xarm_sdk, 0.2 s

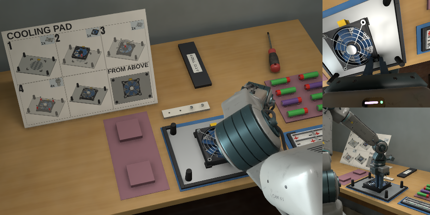R 448 179 46, 0 -1 -100, 10 -99 1, 17. Base. Camera -353 355 1181, 64 5 -77, 7 -100 -1
arm.set_servo_cartesian([448.0, 178.8, 45.8, 179.6, -0.2, 5.9])
arm.set_gripper_position(135)
base.move(0.0, 0.0, 0.0)

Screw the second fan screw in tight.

arm.set_servo_cartesian([447.8, 178.5, 45.8, 179.6, -0.1, 5.9])
arm.set_gripper_position(153)
